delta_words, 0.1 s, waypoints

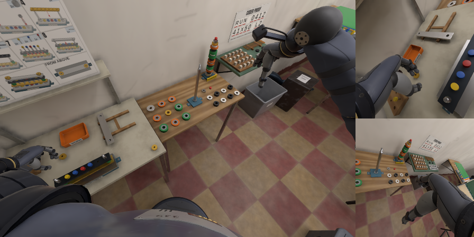R 294 332 432, 0 100 0, 18 0 98, 96, tips 15 -12 123, 21 106 124, 4 106 125, -13 107 122, -28 104 102. L -541 605 200, 1 100 0, 3 0 -100, 27, tips 15 -26 124, 24 -68 125, 6 -68 125, -10 -41 65, -22 -39 60. Base. Camera 1520, 0 82 58, 100 0 0

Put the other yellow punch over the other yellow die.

R right 0 L left 100 down 20 near 6 cw 2 tipleft 1t501500500i500500500m500500500r500501501l500500500 B499500500
